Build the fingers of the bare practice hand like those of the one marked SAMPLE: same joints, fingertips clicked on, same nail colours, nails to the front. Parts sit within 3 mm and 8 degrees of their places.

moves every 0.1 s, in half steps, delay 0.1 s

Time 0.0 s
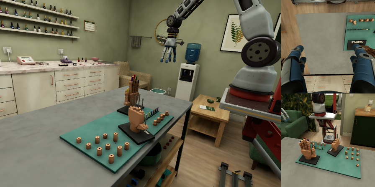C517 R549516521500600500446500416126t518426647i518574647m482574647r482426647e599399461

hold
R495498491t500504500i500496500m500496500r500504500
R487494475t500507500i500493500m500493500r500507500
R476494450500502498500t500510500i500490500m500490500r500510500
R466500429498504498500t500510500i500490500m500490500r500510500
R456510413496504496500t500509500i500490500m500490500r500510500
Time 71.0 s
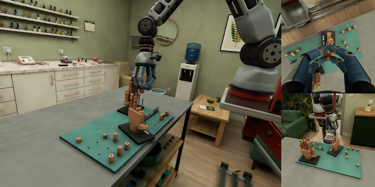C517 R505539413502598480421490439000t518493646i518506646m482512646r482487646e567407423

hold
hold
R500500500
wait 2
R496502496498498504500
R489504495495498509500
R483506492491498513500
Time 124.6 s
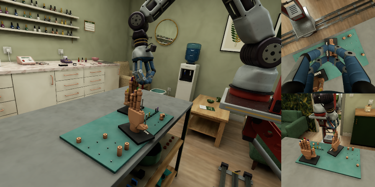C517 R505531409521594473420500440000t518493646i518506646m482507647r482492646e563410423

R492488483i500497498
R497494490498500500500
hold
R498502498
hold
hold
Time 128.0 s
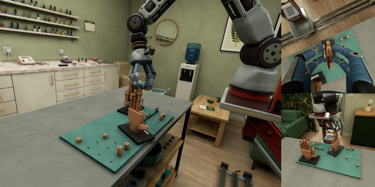C517 R505536406519594471417499444024t518480647i518519647m482519646r482481647e561412422

hold
hold
R500488500
R500470500
R494460487502500502500
R486464467504500504500
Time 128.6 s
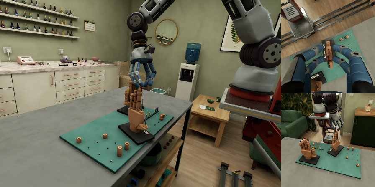C517 R505532406519594472417499444024t518480646i518520647m482520646r482480647e564410422

R482494448507498505500
R479538438511498507500
R478574434515498508500
R476584434515496510500
R478584434516496512500
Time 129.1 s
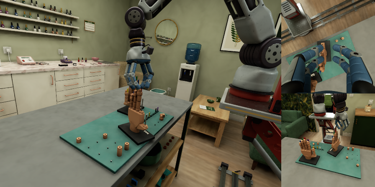C517 R500537393514597479418500443024t518480646i518520647m482520646r482480647e561412414

R476586434516496512500
R478584434516496512500
R476586436515496510500
R478584436515498510500
R479586438513498509500
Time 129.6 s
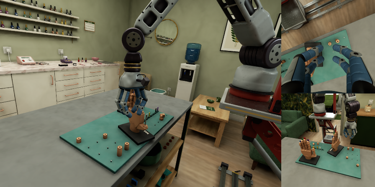C517 R493561376505600494420500439024t518480646i518520647m482520646r482480647e549428395

R482584446509498507500
R483580460505498505500
R489564475
R495546489500500502500
R500528496
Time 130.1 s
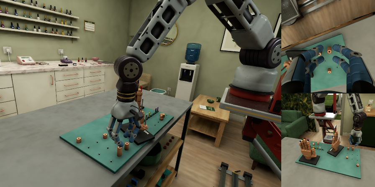C517 R490579365501600500421501438024t518480646i518520647m482520646r482480647e544441387

R500516498
R500508498
R500504500
R500502500
hold
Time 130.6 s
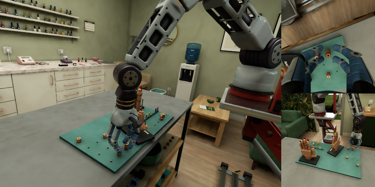C517 R490583365500600500421500439024t518480646i518520647m482520646r482480647e542445386

hold
hold
R500520500
R500538502t500501500i500498500m500499500r500502500
R500538502t500504500i500495500m500496500r500505500
R500520500i500495500
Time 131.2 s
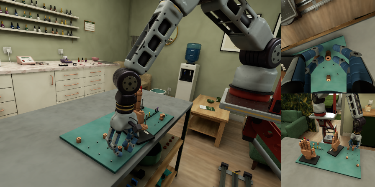C517 R489588365500600500421500439023t518481646i518519647m482520646r482481647e541448385

Rt500504500i500496500m500496500
R500502500i500496498m500497499r500504498
Rt500505498i500492496m500492497r500509496
Rt500507497i500488495m500488495r500514495
Rt500507497m500488495r500513495
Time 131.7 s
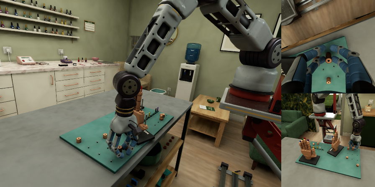C517 R489590365500600500421500439004t518489645i518509643m482516646r482486646e540450385

hold
Rt500494503i500509504m500499501r500499501
Rt500494503r500498501
R500498500m500498501
R500488500m500497500
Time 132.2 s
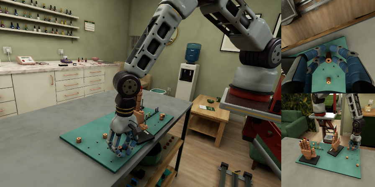C517 R489590365500600500421500439010t518486646i518512646m482516647r482485647e540450385

R500472500m500497500
R502448502r500501500
R505430507r500502500
R510410519m500497499
R516402532r500503499
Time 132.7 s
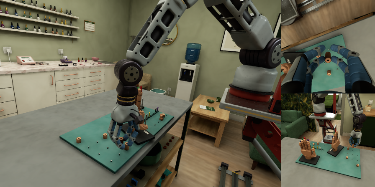C517 R490578366500600500421500439013t518486647i518514646m482515647r482484647e543442386

R523400546
R529406557r500503499
R534416569r500504498
R539422574m500497498
R541430578
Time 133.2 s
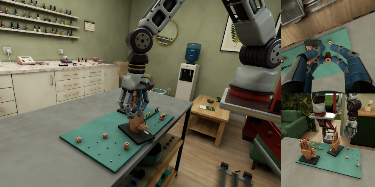C517 R497554380500600500421500439013t518486647i518514646m482515647r482484647e555422396

R541434578r500504499
R537444572
R531452559
R523468542m500496499
R515480528
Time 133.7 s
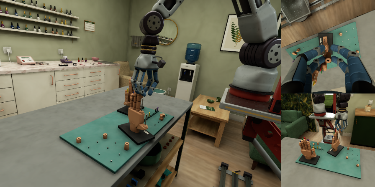C517 R506539398500600500421500439013t518486647i518514646m482515647r482485647e569406409

R508490515r500505499
R503494510
hold
R500500502r500505498
Rm500495499
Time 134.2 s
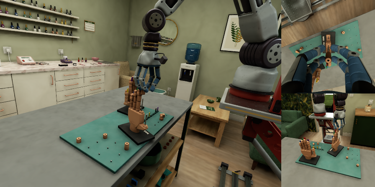C517 R507538400500600500421500439013t518486647i518514646m482515647r482485647e570405411

hold
hold
hold
R502514498m500494498
R502528496
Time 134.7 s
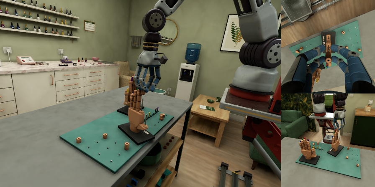C517 R508538400500600500421500439013t518486647i518514646m482515647r482485647e570405410

R502532496
R502526498
R500538500m500494497r500505498
R500554500
R500564500
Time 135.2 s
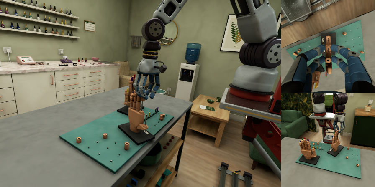C517 R508547400500600500421500439013t518486647i518514646m482515647r482485647e566408409

R500560500t500498500i500502500m500496498r500504498
R500542500t500495500i500506500m500500498r500500498
R500520500t500492500i500509500m500505499r500495498
R500504500i500507500m500506499r500494499
Rm500506500r500494500
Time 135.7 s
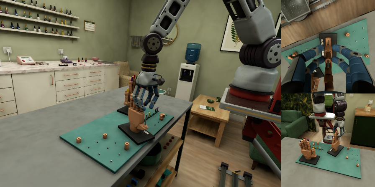C517 R508557400500600500421500439027t518478647i518521646m482518645r482482645e558415408

Rm500505501r500496501
Rm500503502
Rr500499501
R500490500r500499501
R500472500
R500446500
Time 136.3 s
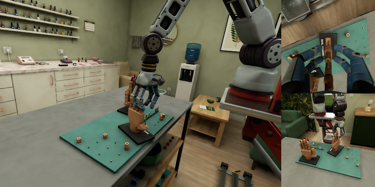C517 R508557400500600500421500439030t518477647i518523646m482523647r482477646e559415408

R500422500
R498404500t500503500i500497500m500497500r500503500
R496394498t500504499i500496499m500495499r500505499
R479412494500502500500t500501500i500499500m500498500r500501500
R454450489500506500500t500501500i500499500m500498500r500502500
